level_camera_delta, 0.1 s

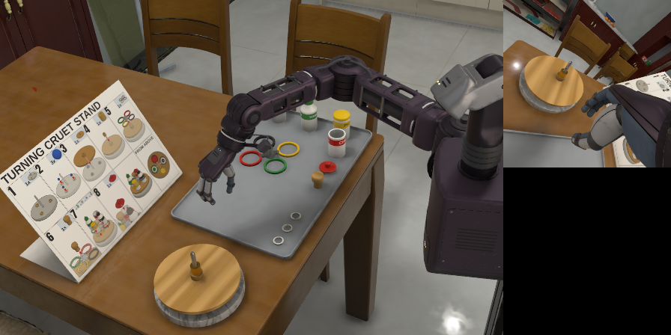R -155 964 1050, 0 100 0, -82 0 -57, 36, tips 12 15 105, 19 63 106, 5 64 106, -8 34 55, -18 33 50. Base. Camera 1901, -6 65 76, 100 9 0

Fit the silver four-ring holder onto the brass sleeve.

R519513553500498500500t500499500i500500500m500500500r500500499l500500500 B500500500
